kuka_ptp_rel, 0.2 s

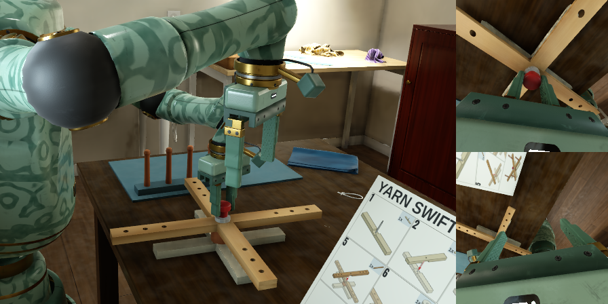R joints 138 74 -112 114 -118 123 -142, 418 -379 318, 0 -1 -100, -66 -75 1, 110. L joints 70 -3 -72 78 98 -125 -124, 465 -71 96, 1 0 -100, -87 -48 -1, 32. Torso joints 269. Base. Camera 194 -1036 585, 26 90 -34, 97 -25 5

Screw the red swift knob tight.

R: PTP_REL {A1 0.06, A2 0.10, A3 0.01, A4 0.13, A5 -0.04, A6 0.06, A7 0.01}
L: PTP_REL {A1 0.54, A2 0.00, A3 0.08, A4 0.39, A5 0.60, A6 -0.32, A7 0.66}
L: GRIP(23.3)
